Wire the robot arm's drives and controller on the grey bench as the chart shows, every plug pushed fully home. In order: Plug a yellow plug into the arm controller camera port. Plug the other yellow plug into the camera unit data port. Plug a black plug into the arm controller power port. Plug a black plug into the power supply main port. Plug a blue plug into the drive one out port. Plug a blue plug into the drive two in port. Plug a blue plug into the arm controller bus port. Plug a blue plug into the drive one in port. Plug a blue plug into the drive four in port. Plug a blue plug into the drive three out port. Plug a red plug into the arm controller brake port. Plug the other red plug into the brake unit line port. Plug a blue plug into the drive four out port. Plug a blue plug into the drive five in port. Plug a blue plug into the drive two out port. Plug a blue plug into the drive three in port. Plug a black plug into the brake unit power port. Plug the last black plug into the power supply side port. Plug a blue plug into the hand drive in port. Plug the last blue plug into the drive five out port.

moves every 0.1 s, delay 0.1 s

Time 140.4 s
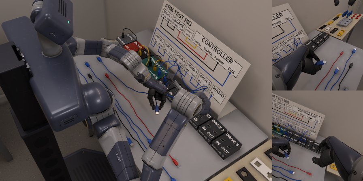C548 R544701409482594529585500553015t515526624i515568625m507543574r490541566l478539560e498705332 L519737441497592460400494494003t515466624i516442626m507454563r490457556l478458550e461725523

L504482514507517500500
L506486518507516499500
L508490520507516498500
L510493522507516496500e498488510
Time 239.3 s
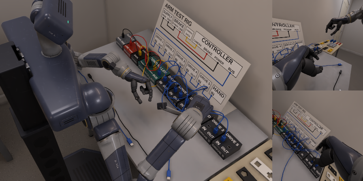C548 R551710410510593536556465575015t515525624i515568625m507543574r490541566l478539560e492727338 L506736445522562425405531498015t516474624i515432625m506457574r490460566l479461560e417751527

R515485453497511514500e502471486 L524514459502507503500
R514486457497511514500e504469489 L524513458503505505500
R513487462497511513500e505469491 L524513458504502507500
R509491474496511513500 L524513458505501508500
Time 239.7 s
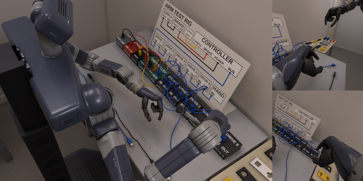C548 R558703389494595532574482565015t515525624i515568625m507543574r490541566l478539560e493714332 L516743426510564424404527510015t516474624i515432625m506457574r490460566l479461560e438747522

R503496489496511513500 L523513458505500508500
R500498498497508508500 L522514461504499508500
L520517463504499509500e533481468
L515522468504498509500e525484470
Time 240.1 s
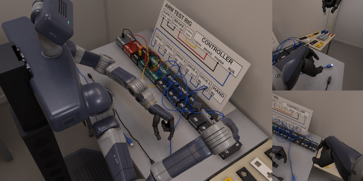C548 R560701381482594530585499553015t515525624i515568625m507543574r490541566l478539560e495705330 L526750406500570429402514513015t516474624i515432625m506457574r490460566l479461560e457741509

L509527475504498508500e516491473
L504533480503498506500e507498477
L501535484502499504500
L499524491501499502500
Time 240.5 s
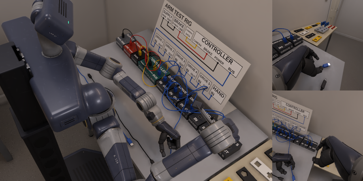C548 R560701381482594529585499553015t515525624i515568625m507543574r490541566l478539560e495705330 L530762394492574433401501513015t516474624i515432625m506457574r490460566l479461560e464736497

L499508498
hold
hold
L499499501500500500500
